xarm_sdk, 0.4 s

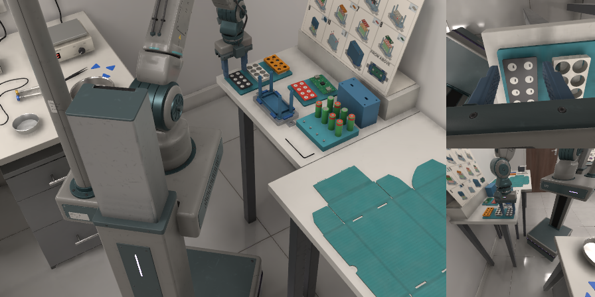R 546 -86 834, 0 0 -100, 65 -76 0, 56. Base. Camera -850 -407 1899, 69 19 -70, 20 -98 -6
arm.set_servo_cartesian([545.9, -86.4, 834.2, 179.8, 0.2, 40.7])
arm.set_gripper_position(433)
base.move(0.0, 0.0, 0.0)

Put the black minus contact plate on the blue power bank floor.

arm.set_servo_cartesian([545.9, -86.3, 825.1, 179.8, 0.1, 40.7])
